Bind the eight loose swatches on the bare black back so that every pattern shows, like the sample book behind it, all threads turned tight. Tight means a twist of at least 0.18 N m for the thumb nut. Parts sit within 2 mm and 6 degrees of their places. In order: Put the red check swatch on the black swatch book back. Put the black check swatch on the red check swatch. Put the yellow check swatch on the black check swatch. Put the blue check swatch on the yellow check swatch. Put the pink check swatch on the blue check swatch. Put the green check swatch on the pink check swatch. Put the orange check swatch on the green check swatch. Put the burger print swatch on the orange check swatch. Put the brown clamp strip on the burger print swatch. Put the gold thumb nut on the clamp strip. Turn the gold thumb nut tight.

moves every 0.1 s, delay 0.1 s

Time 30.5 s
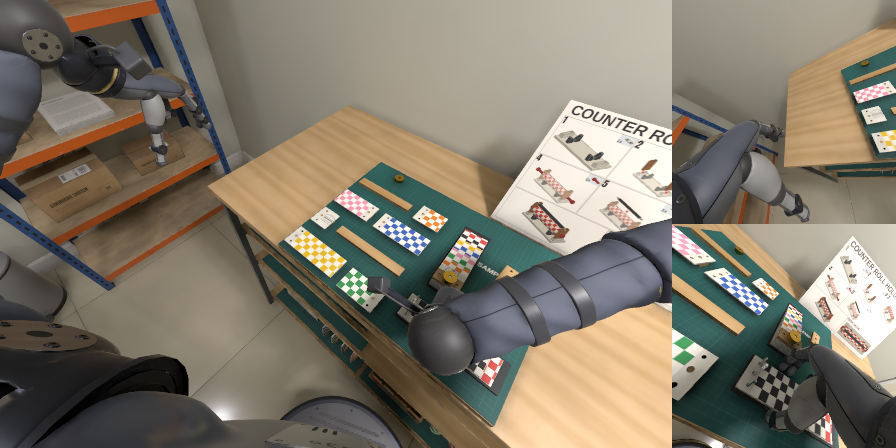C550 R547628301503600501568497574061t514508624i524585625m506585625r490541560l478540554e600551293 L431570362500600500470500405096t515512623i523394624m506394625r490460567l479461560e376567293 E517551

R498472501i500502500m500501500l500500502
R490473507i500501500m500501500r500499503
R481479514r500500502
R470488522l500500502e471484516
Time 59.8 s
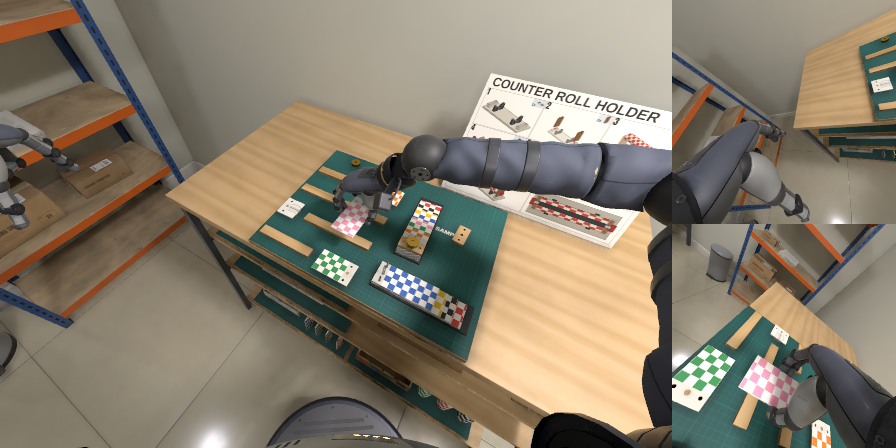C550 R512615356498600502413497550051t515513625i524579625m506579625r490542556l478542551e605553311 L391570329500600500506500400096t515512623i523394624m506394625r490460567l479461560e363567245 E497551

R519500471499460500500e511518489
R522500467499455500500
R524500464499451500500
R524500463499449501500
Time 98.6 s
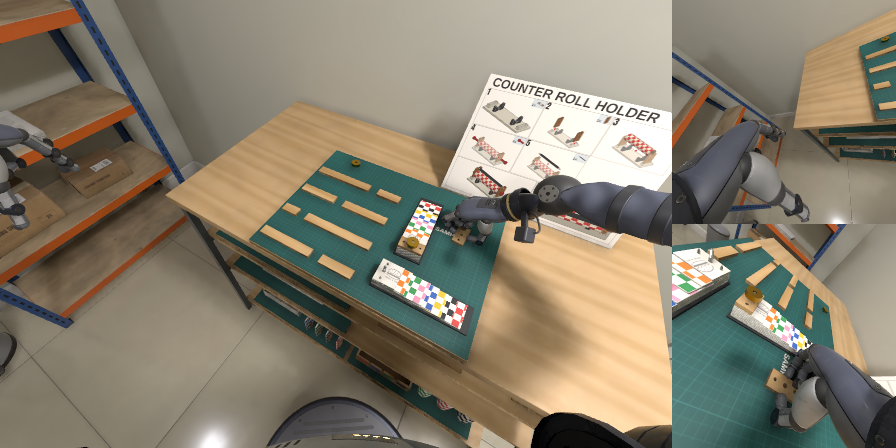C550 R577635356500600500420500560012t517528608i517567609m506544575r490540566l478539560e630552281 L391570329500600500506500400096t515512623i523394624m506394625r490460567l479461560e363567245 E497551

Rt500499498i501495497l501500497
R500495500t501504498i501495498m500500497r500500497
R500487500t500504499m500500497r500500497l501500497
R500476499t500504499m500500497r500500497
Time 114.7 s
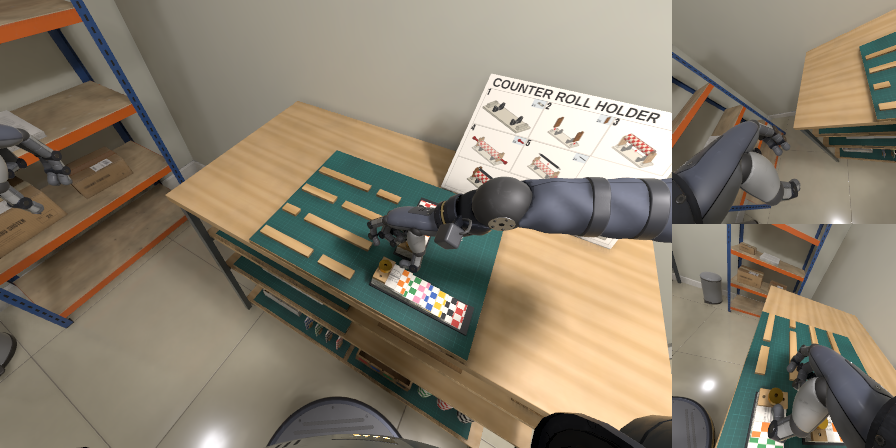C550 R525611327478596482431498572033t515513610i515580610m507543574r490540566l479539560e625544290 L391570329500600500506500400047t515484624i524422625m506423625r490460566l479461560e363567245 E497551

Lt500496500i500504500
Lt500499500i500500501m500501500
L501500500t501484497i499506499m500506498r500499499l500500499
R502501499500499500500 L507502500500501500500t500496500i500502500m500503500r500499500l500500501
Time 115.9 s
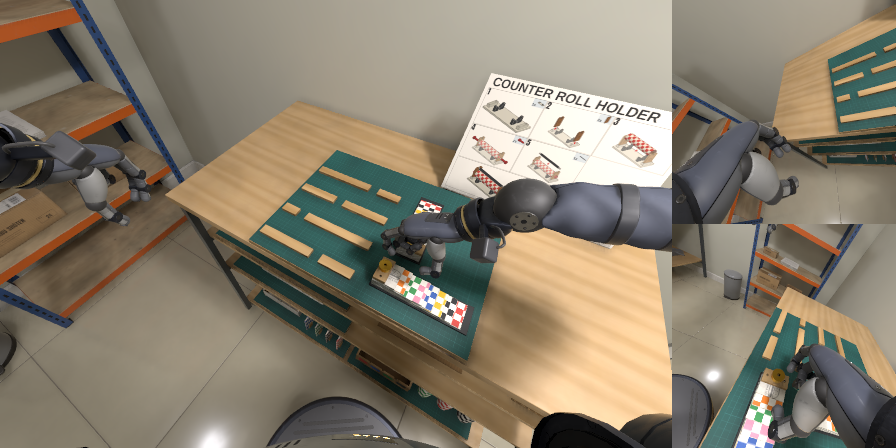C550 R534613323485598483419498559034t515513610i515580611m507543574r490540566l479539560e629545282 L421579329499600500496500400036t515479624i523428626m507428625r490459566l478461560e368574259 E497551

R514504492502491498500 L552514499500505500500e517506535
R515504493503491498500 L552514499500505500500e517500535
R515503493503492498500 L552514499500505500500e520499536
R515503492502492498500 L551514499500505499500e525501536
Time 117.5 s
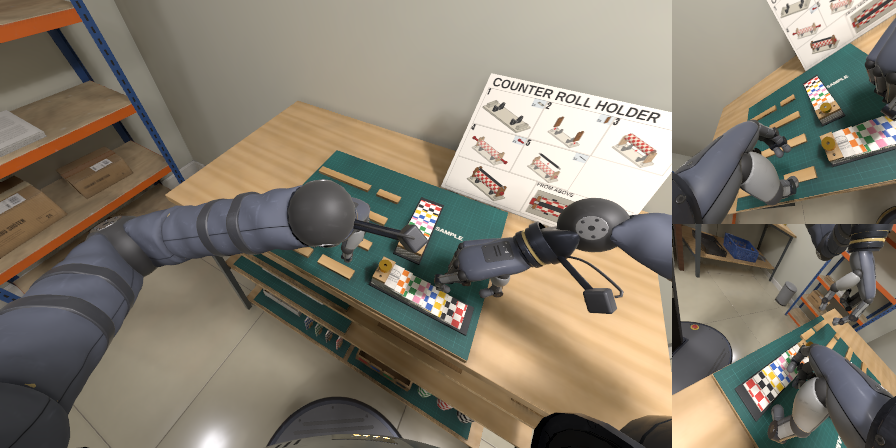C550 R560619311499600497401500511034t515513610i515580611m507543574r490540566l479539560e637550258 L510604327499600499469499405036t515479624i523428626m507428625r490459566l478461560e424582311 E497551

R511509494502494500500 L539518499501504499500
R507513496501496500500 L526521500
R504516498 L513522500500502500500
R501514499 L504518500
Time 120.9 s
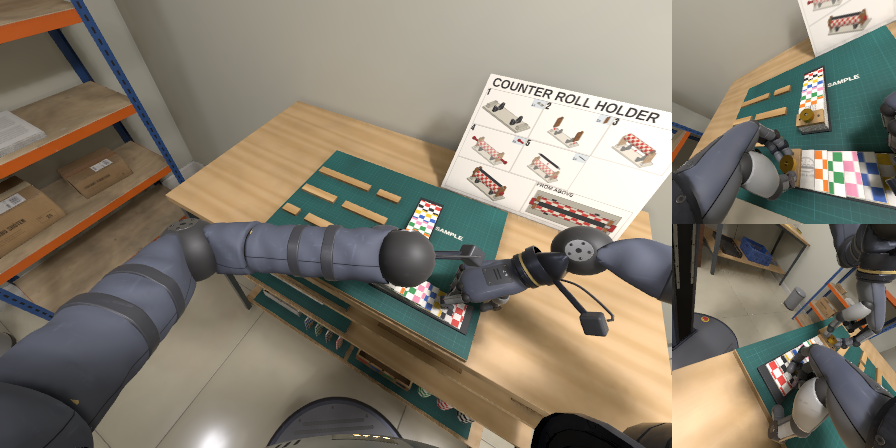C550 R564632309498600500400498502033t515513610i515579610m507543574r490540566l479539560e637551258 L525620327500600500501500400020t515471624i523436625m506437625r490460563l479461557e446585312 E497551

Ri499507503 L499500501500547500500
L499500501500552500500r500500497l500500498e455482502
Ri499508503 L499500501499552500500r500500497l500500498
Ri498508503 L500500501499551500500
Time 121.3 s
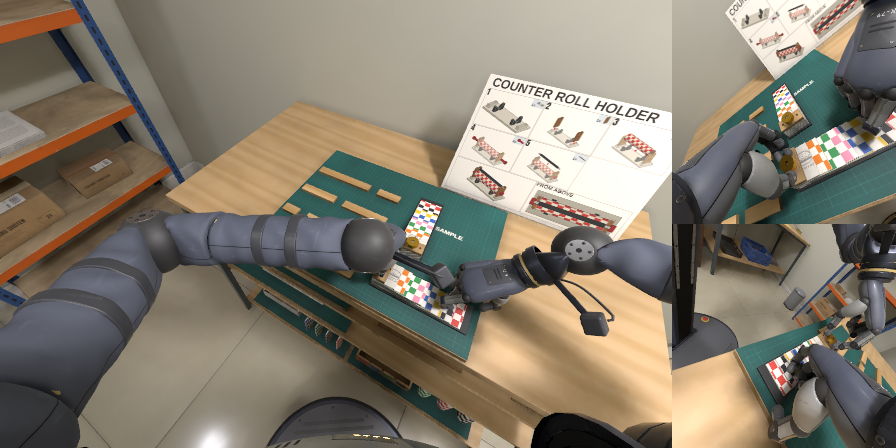C550 R565632309498600500400498502033t515513610i515579610m507543574r490540566l479539560e638551258 L525620327499600500446500416019t515471624i524436625m506437625r490460560l479461554e431580314 E497551

L500500501499548499500r500499498l500499498e479476503
Ri498508503 L499500501499544499500
L499500501500542499500
L500500501500541499500m500507498r499499499l500499499
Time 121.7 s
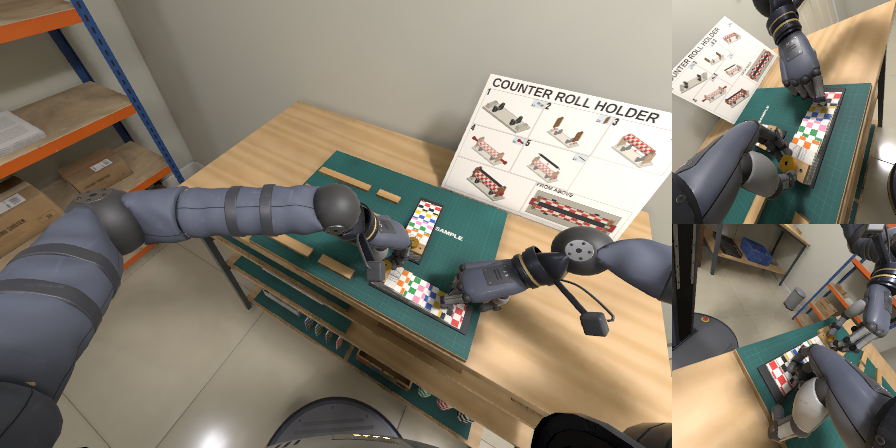C550 R564632309498600500400498502033t515513610i515580610m507543574r490540566l479539560e637551258 L525620327499600500404499471019t515470624i524436626m506437625r491459558l479460552e422570315 E497551

L500500501499541500500
Ri499508503 L500500501499544500500
L500500501500548500500t500488496r500499499l500499499
L500500501500551500500
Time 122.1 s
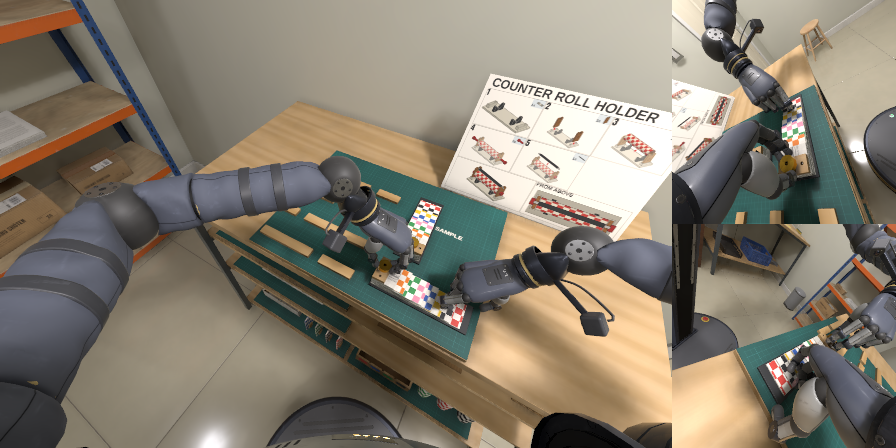C550 R564632309498600500400498502033t515513610i515580610m507543574r490540566l479539560e637552258 L525620328500600500405500531019t515471624i524436626m506437625r490458557l478459551e428570316 E497551

Ri498509503 L500501501500553500500
L500500501500553500500e551487504
L500500501500553500500
L500500501500553500500
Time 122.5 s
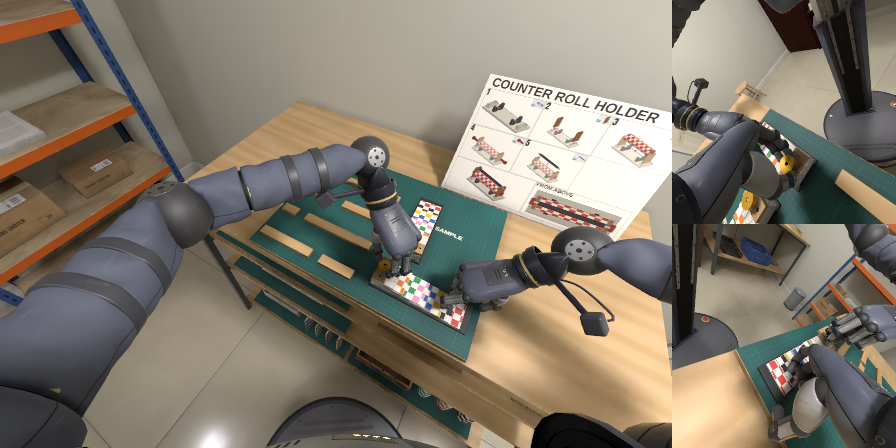C550 R564632309498600500400498502034t515513610i515580610m507543574r490540566l479539560e637551258 L525620328500600500453500588019t515471624i523436625m506437625r490458556l478458551e446569318 E497551

L500500501500552500500e551486493
L500500501501545500500t500492498i499505498m500504498
L500500501501526501500t500499500i500501500m500501500
L499499502501510501500t500501500i500499500m500499500
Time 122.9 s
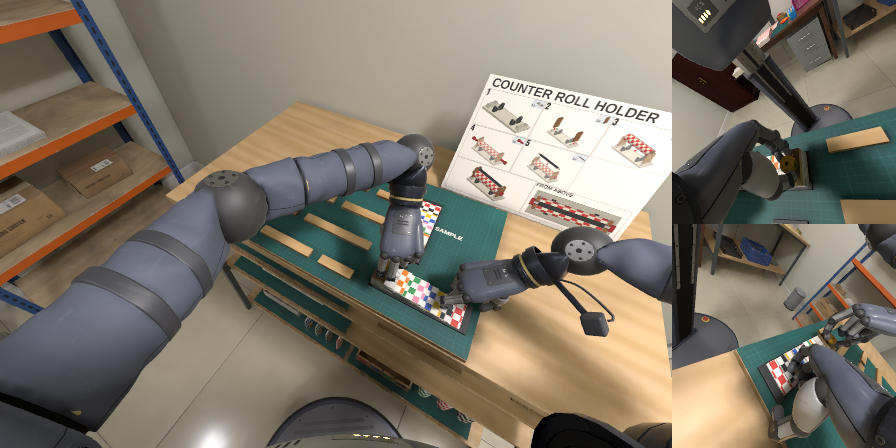C550 R564632309498600500400498502034t515513610i515580610m507543574r490540566l479539560e637552258 L525621327501600499523500597019t515471624i524436625m506437625r490458556l478458551e467564316 E497551

L499498502t499502500i500497500m500497500
L499498502500492500500t500503500i500497500m500496500
L499500501500472500500t500506500i500493500m500492500r500501502l500501501
L499501501500455500500t500505500m500493500r500503503e458510508
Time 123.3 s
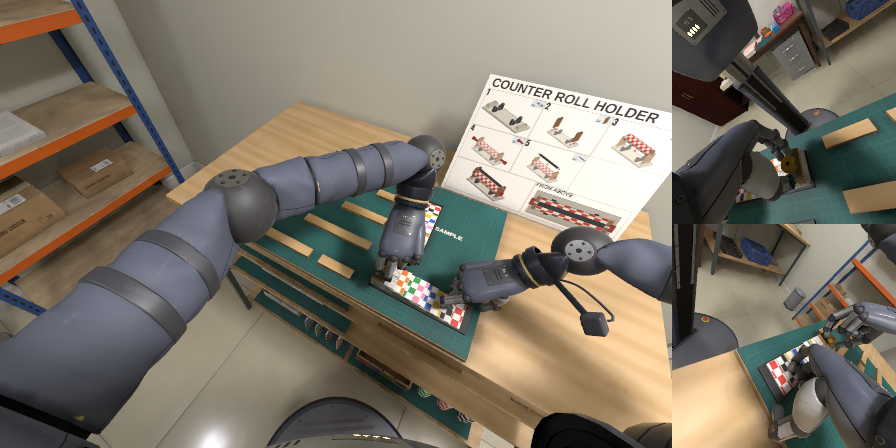C550 R564632309498600500400498502034t515513610i515581610m507543574r490540566l479539560e637552258 L525620328500600500528500596025t515474624i524433626m506434626r490458556l478458551e468564316 E497551

L498501502500448500500i500496500r500502506l500501504
L498500501500447499500m500499499l501503505e444509505
L499500500500447499500l501502506
L500500500500447499500r500500502e445503498
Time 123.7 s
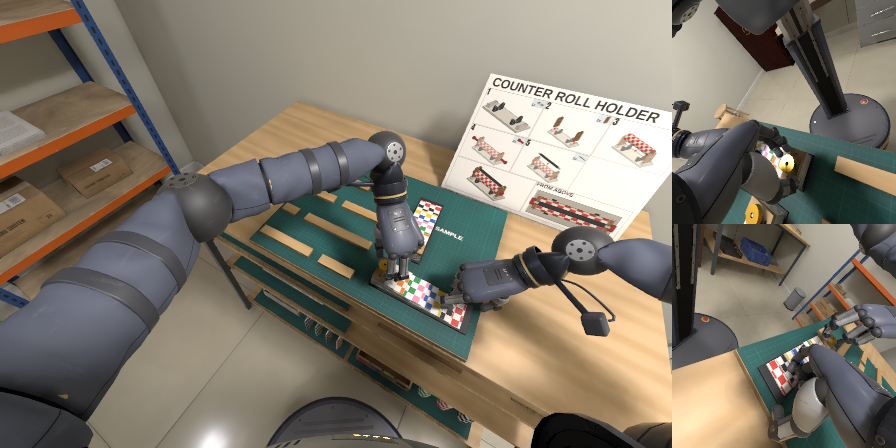C550 R565632309498600500400498502034t515513610i515580610m507543574r490540566l479539560e637551258 L525620328499600501459499591036t515478624i524428626m506427625r490460561l478460554e449568318 E497551

L500501501500447499500r500500502l500499503
L499500501500449499500r500500502l500500502
L499500500500454499500r500500502
L500500500500459499500r500500502
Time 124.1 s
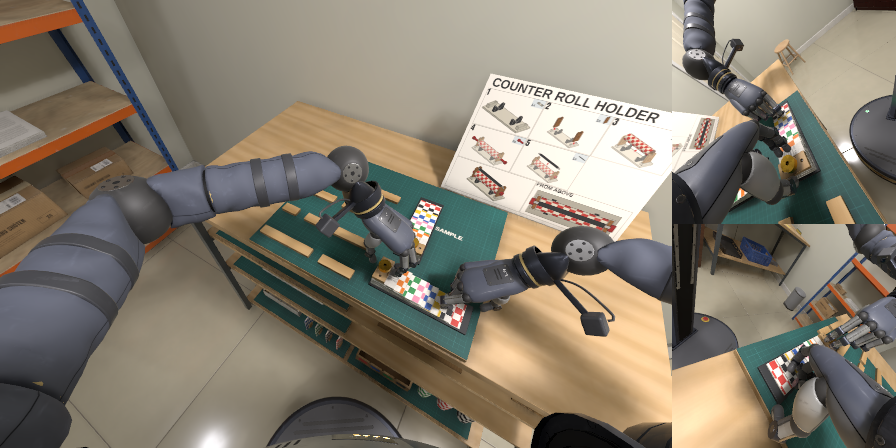C550 R565632309498600500400498502034t515513610i515580610m507543574r490540566l479539560e637551258 L525620328499600501407499538036t515479624i524428626m506428625r490460564l478461559e429567317 E497551

L501500500499461499500
L500500500499461499500e491498498
L500501499500460500500
L500501500500457500500
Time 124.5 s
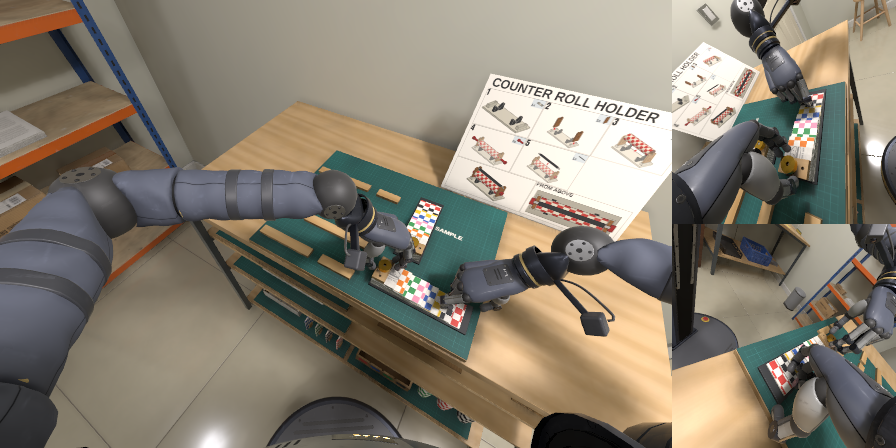C550 R564632309498600500400498502034t515513610i515581610m507543574r490540566l479539560e637552258 L525620327500600500402500480036t515479624i524428626m506428625r490460566l478461559e422564316 E497551

L501500501500454500500
L501500502500451500500
L501500502500448500500
L501500501500447500500e544516501
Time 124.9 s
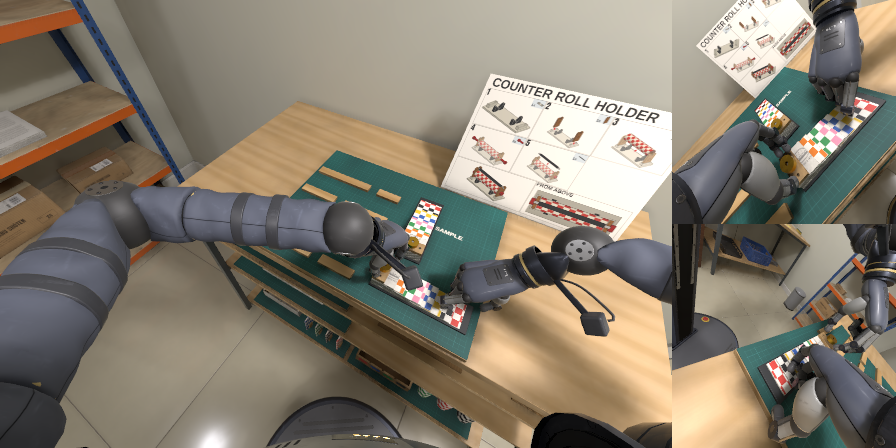C550 R565632309498600500400498502034t515513610i515580610m507543574r490540566l479539560e637552258 L525620327500600499435500424036t515479624i524428626m506428625r490460566l478461559e428570316 E497551

L501501501500447501500t500499500i500503499m500501500
L500502501501462501500t500496500i500506499m500504500
L500503500500483501500i500505500
Lt500496500i500503500m500504500
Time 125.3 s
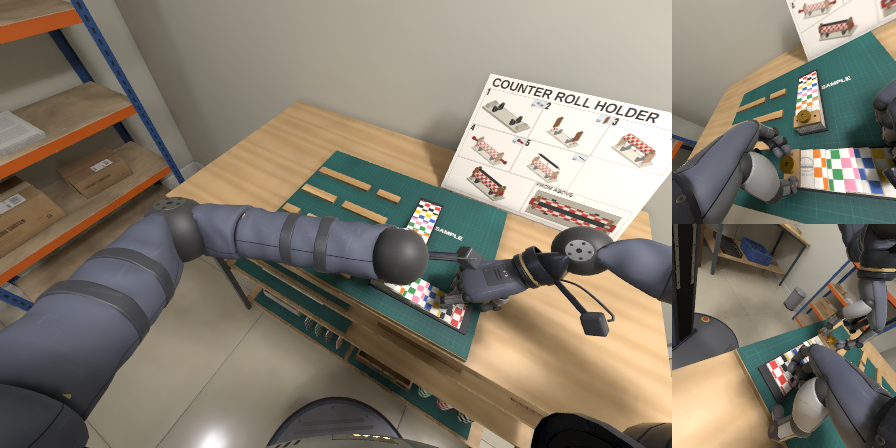C550 R564632309498600500400498502034t515513610i515581610m507543574r490540566l479539560e637551258 L525620327501600500498500400033t515478624i524430625m506429625r490460566l478461559e444577316 E497551

Ri499507503 Lt500496500i500503500m500504500
L499501501500500501500i500504500m500504500
L500501501t500496500m500504500
Lt500496500i500499500m500504500
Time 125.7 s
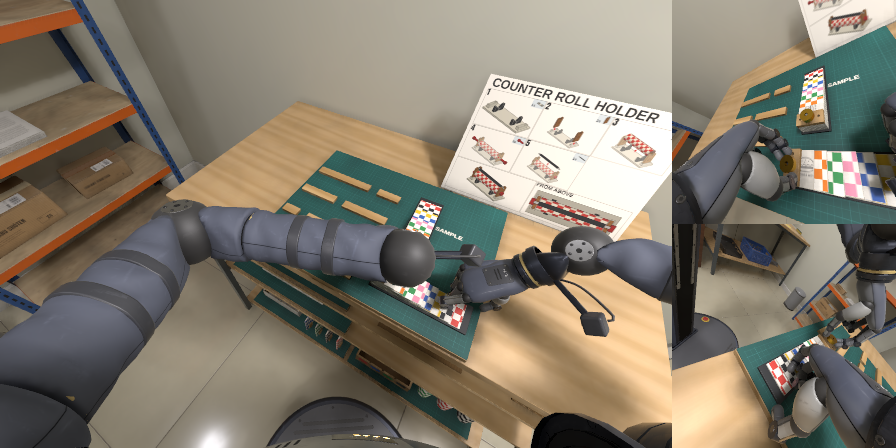C550 R565632309498600500400498502034t515513610i515580610m507543574r490540566l479539560e637551258 L525620327500600500501500400024t515473624i524434625m506434625r490460566l478461559e446578315 E497551

Lt500499500i500501500m501500500
L500501501t501495499i499504499m500502499r500500499l501499499
Lt501492498i499506499m500504499r500500497l501500497
Lm500504499
Lt501491498r500500497l501500497
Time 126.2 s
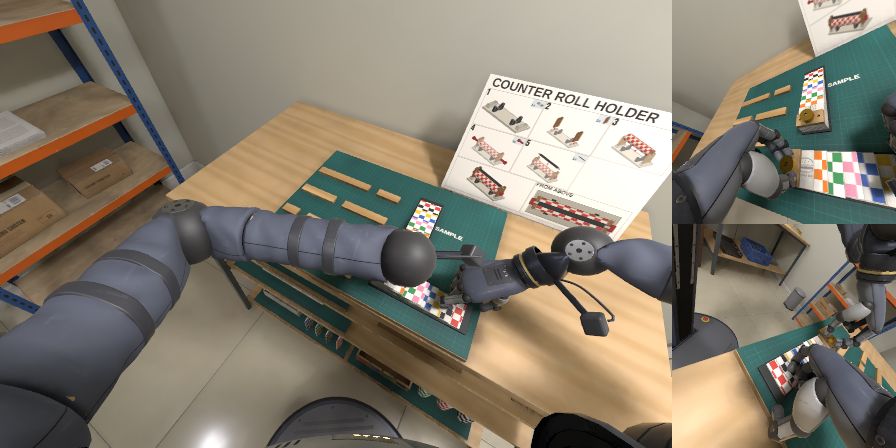C550 R565632309498600500400498502034t515513610i515581610m507543574r490540566l479539560e637551258 L525620327500600500501500400021t515471624i524436625m506435625r490460564l479461558e446577316 E497551

Lr500500497l501499497
hold
L499501501500506500500r500500497l500500498
L499502501500525500500m499504498r500499497l500500498e475491503
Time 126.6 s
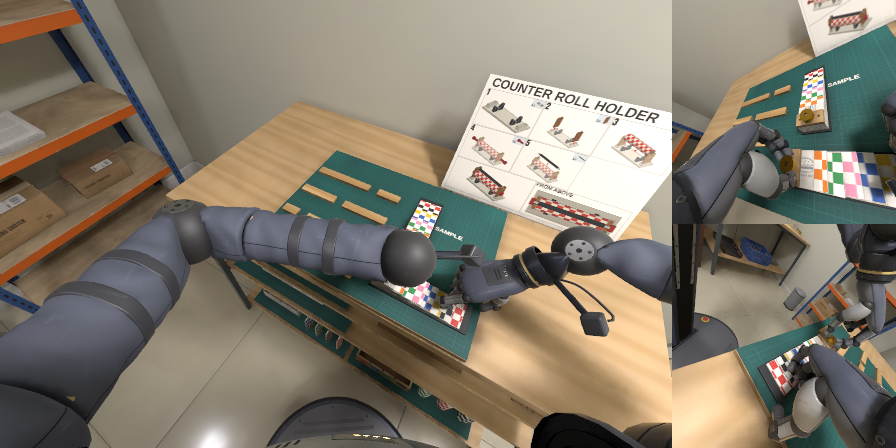C550 R564632309498600500400498502034t515513610i515581610m507543574r490540566l479539560e637551258 L525620327500600500501500400020t515471624i524436625m507435625r490460561l479460554e446577316 E497551

L499502502499543500500
L499502502499551500500t501491497r500499498l500499498e454483501
L499502501500553499500t500489497i499506499m500504499
Ri498507502 L499501501500553499500t499488496i499506498r499499498
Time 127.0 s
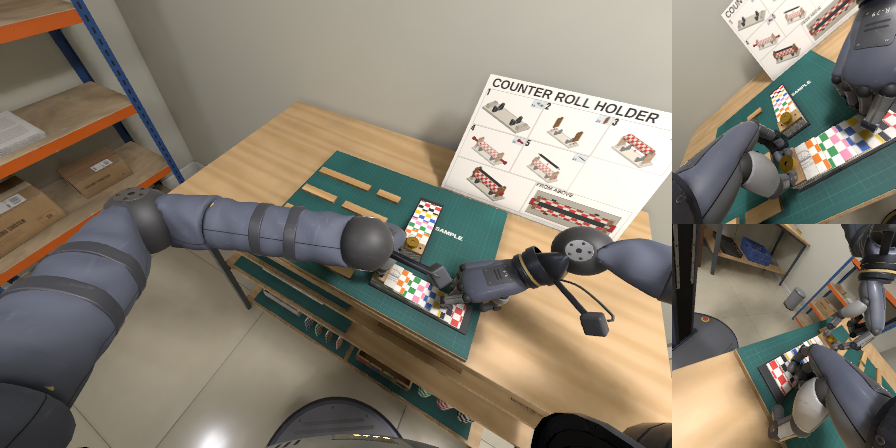C550 R565632309498600500400498502034t515513610i515580610m507543574r490540566l479539560e638552258 L525621327499600500443499418019t517471624i524436625m506436624r490459558l479460552e432572317 E497551

L499501501499551500500i499507498l500499499e479470502
L499502502499545500500m500505498r499499499
L500501502499539499500r500498499
Ri498507503 L500501502499536499500t499489497
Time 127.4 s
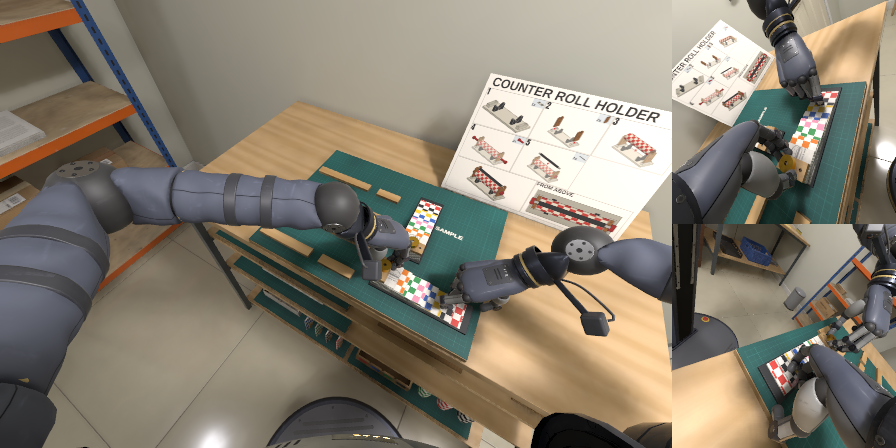C550 R564632309498600500400498502034t515513610i515581610m507543574r490540566l479539560e637551258 L525620327499600500403499474019t516470624i524436625m505436625r490458556l478459551e422561317 E497551

L500501502500536499500
L500501502500538500500e514508502
L500501502500541500500
L500501502500547500500
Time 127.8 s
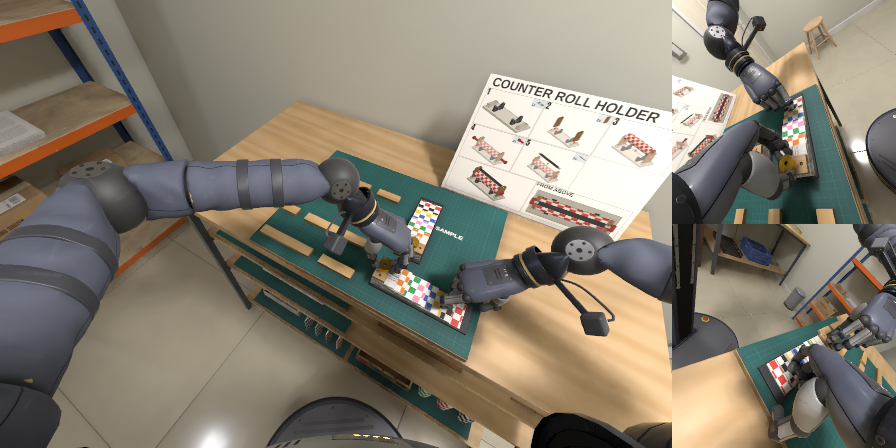C550 R565632309498600500400498502034t515513610i515581610m507543574r490540566l479539560e637552258 L525620328500600500404500527019t516470624i524436625m505436625r490457556l478459551e426562318 E497551

L500501502500551500500e542508504
Ri498507504 L500501502500553501500
L500501501500553501500
L500501501500553501500e556493498
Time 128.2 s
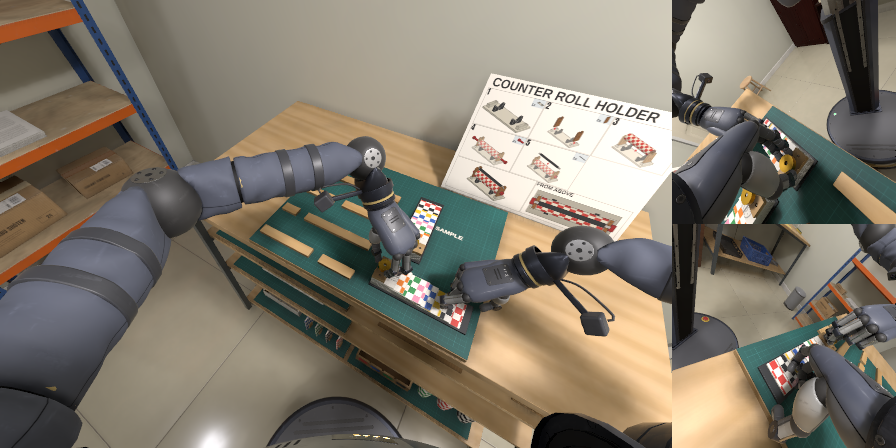C550 R564631309498600500400498502034t515513610i515581610m507543574r490540566l479539560e637551258 L525620328500600500447500585019t516470624i524436625m505436625r490457556l478459551e441566319 E497551

L500501501500553501500
L501501501500553501500
R501506500 L500501501500542501500t499494499i500503499m500502499
Ri498507503 L500500501501523501500t500499500i500501500m500500501
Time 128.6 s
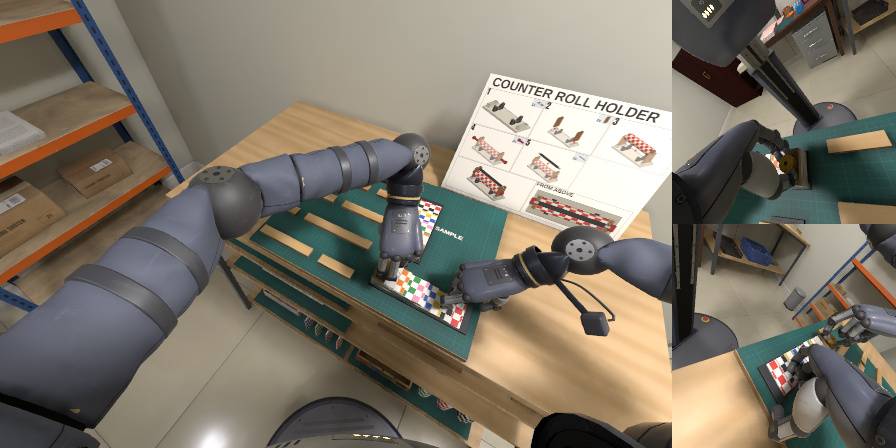C550 R564631309498600500400498502034t515513610i515580611m507543574r490540566l479539560e637551258 L525620328501600499519500598019t516470624i524436625m505436624r490457556l478459551e464563317 E497551

L500500501501508501500t500501500i500498500m500498500
L500499501t500503500i500497500m500497500
L500499501500489501500t500504500i500496500m500496500e492497502
L499499501500469500500t499506500i500494500m500494500r500501502l500501501
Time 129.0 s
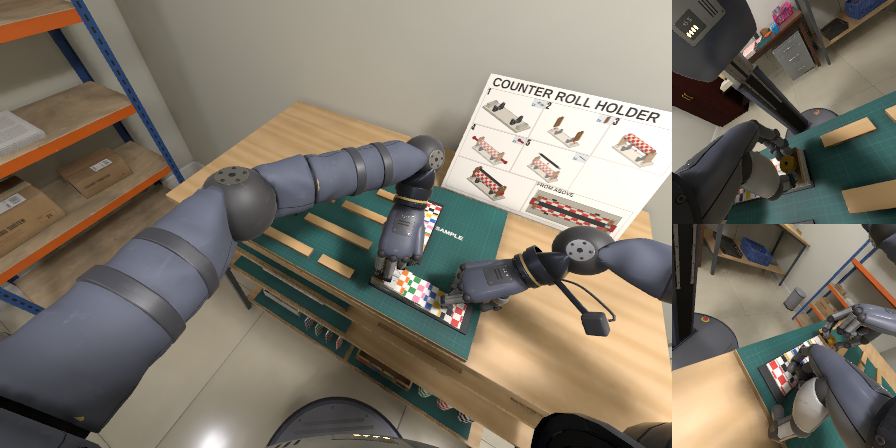C550 R565631309498600500400498502034t515513610i515581611m507543574r490540566l479539560e637551258 L525620328500600500530500595024t516473624i524433625m505434625r490457556l478459551e469562315 E497551

L498500502500455500500r500503503l501503503
L498501502500449500500m501497500r500502506l500502505e450507508
L499501501500448500500r500501504
L499500500500448500500l500500502
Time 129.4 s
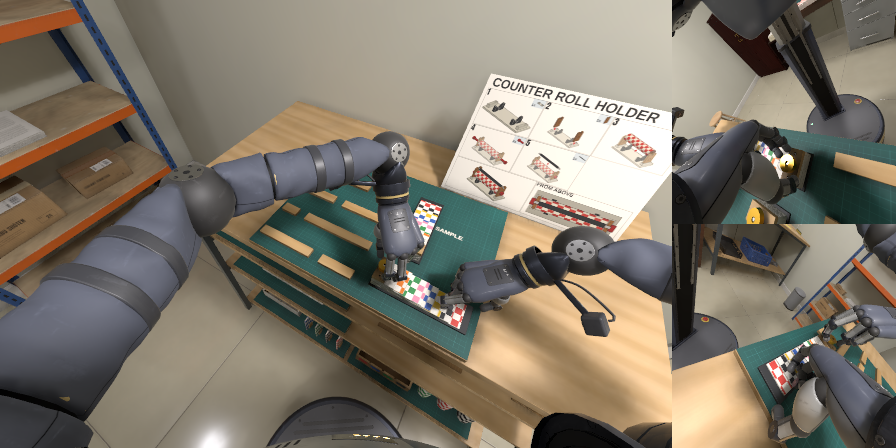C550 R565631309498600500400498502034t515513610i515580611m507543574r490540566l479539560e638551258 L525620328499600501466499594034t515478624i524428626m506428625r490460560l478461555e454564318 E497551

Ri499507502 L500500500500448499500t500501500r500500502l501500502e448501499
L499500501500448499500
L499500501500452499500r500500502
Ri499506502 L500500500500457499500r500500502l500500502e470484497
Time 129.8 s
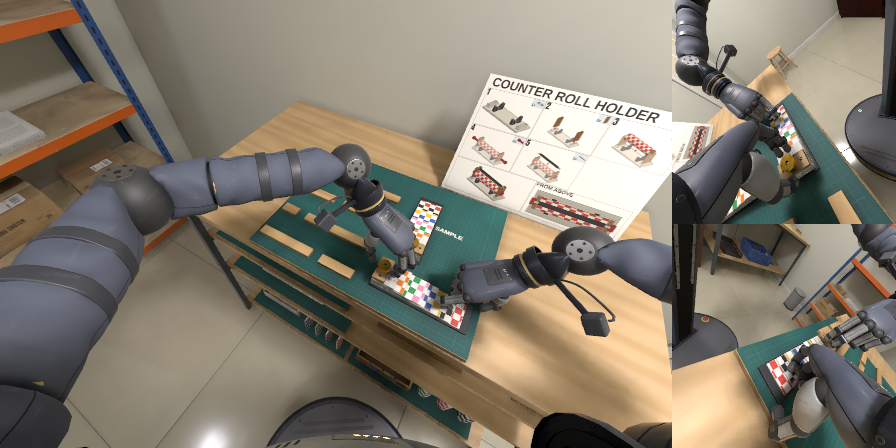C550 R565632309498600500400498502034t515513610i515581610m507543574r490540566l479539560e638551258 L525620328499600500411499545035t515479624i524428626m506428625r490459563l479461557e433564318 E497551

L501500500500461499500r500500502
L500500499499463499500r500500502
L500500499499464499500l500500501e490503497
Ri499505503 L500500500500464500500e495515497
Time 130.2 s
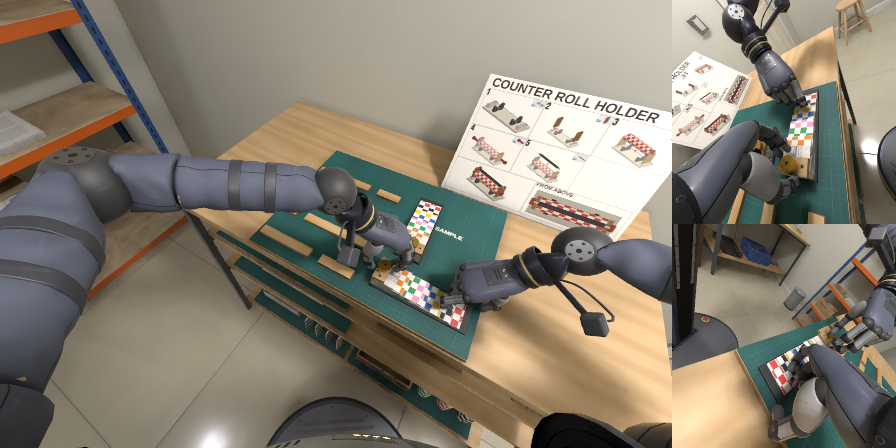C550 R565632309498600500400498502034t515513610i515581610m507543574r490540566l479539560e637552258 L525620328500600500400500491035t515479624i524428626m506428625r490459565l478461559e423557318 E497551

L500501501500461501500r500500501
L501500501500457500500
L502500501500453500500
L501501501500450500500
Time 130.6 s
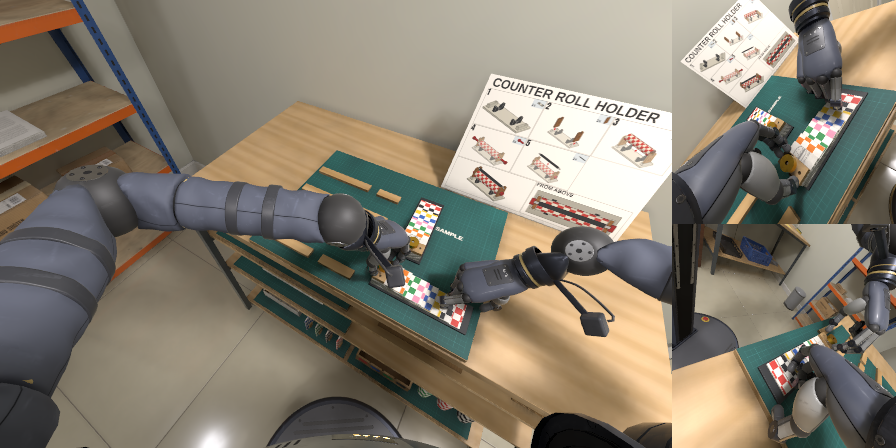C550 R565632309498600500400498502034t515513610i515581610m507543574r490540566l479539560e638551258 L525620327500600499422500437035t515479624i524428626m506428625r490459566l478461559e424563317 E497551

L501500501501449500500
Ri499505504 L501500501501449501500i500502500e545515501
L501501501500461501500t500496500i500506500m500504500
L500503501500481501500
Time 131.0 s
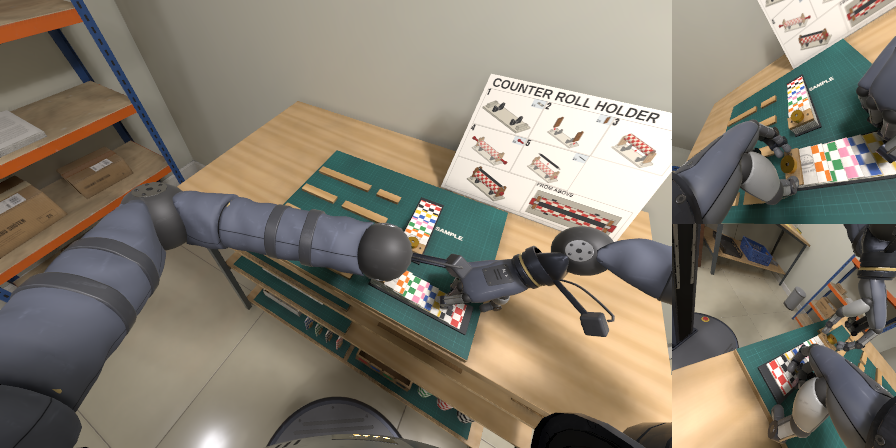C550 R565632309498600500400498502034t515513610i515580610m507543574r490540566l479539560e637552258 L525620327501600500483500401035t515479624i524429626m506428625r490459566l478461559e438571317 E497551

L499504501t500496500i500506500m500504500
Lt500496500i500506500m500504500
Li500506500m500504500
Lt500497500i500501499m500504500
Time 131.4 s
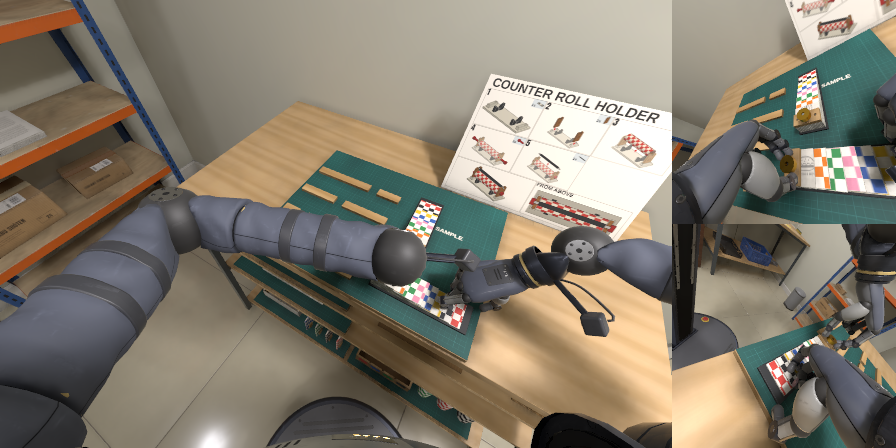C550 R565632309498600500400498502033t515513610i515580611m507543574r490540566l479539560e638551258 L525621327500600500493500400024t515474624i524436626m506434625r490459566l478461559e443573317 E497551

Lt500501500i499500499m500504500
L500501500500514500500t499500500i499503499m500499500
L500501500500534500500t500494499i499507499m500502499r500500499e469487502
Ri499506503 L499501501499548500500t501490498i499508499m500504498r500500497l501500497
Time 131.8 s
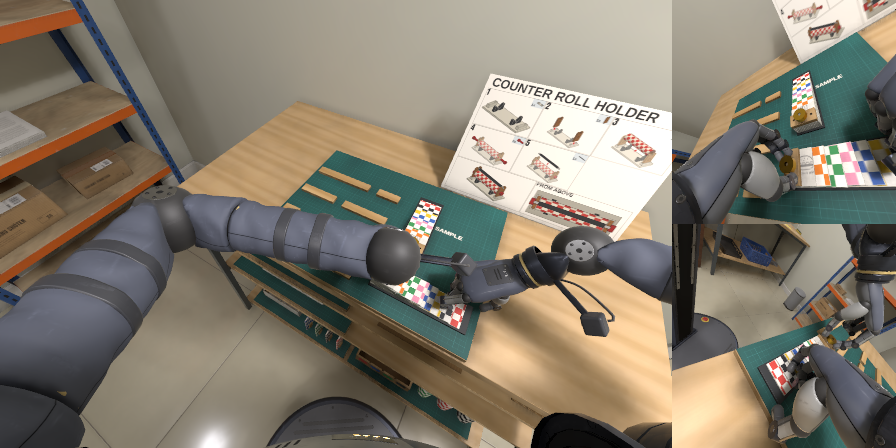C550 R564632309498600500400498502034t515513610i515580611m507543574r490540566l479539560e637551258 L525621327500600500478500402023t515474624i524436625m506435625r490459566l478461559e441572317 E497551

L499500501499552500500t501489497i499508498m500505498
Ri499506502 L499500501500550499500t501488497i499509497m500505498r500500497l501499497e468481498
L499500500500546499500t500488497i498510497m500506498r500500497l501499497e478473500
L499500501499543500500r500500497
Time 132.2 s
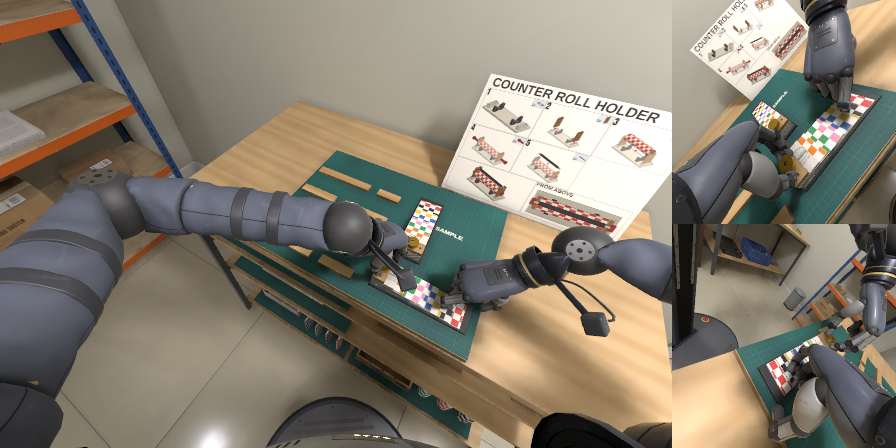C550 R565631309498600500400498502034t515513610i515581610m507543574r490540566l479539560e638551258 L525621327499600500419500441019t516471624i524437626m506436625r490459563l479461556e426565317 E497551

L499500501499539500500r500500497l500500498
L499500502499536499500r500500497l500500498
L499500502500535499500
L500500502500536499500r500499497l500499498e508522499
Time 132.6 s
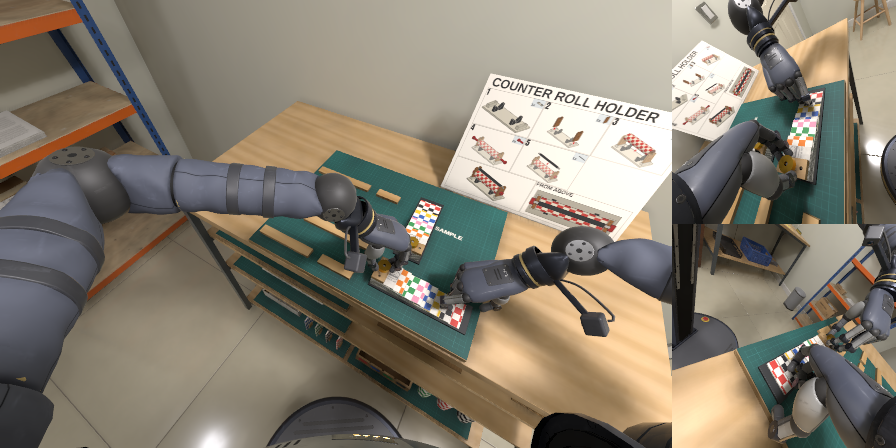C550 R564632309498600500400498502034t515513610i515581610m507543574r490540566l479539560e637552258 L525621327500600500400500493019t515471624i524437626m507437625r490460559l479460553e423557318 E497551

L500500502499537500500e515534498
Ri499504503 L499500502499540500500
L500500502500546500500m499505498r499499499l500499499
L500500502500551500500
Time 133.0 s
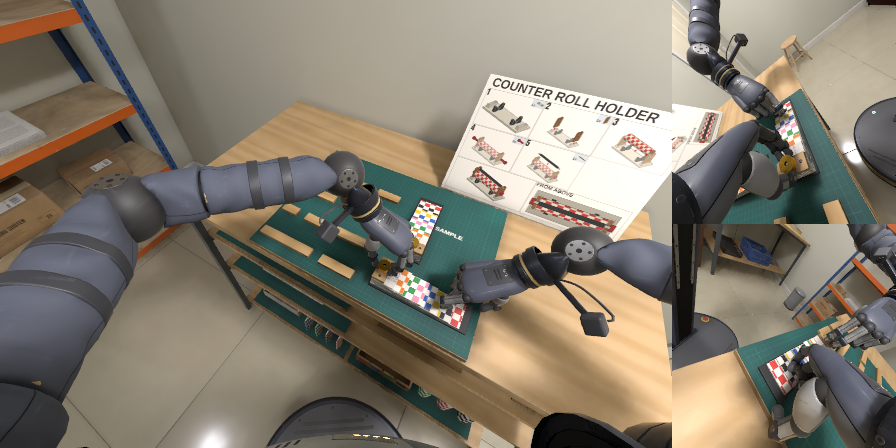C550 R565632309498600500400498502034t515513610i515581610m507543574r490540566l479539560e637551258 L525621328500600500412500548019t516471624i524437626m507437625r490459557l479459552e429567317 E497551

L500500502500553500500e551495504
L500500502500553501500
L500500502500552501500e555488498
L500500502500552501500
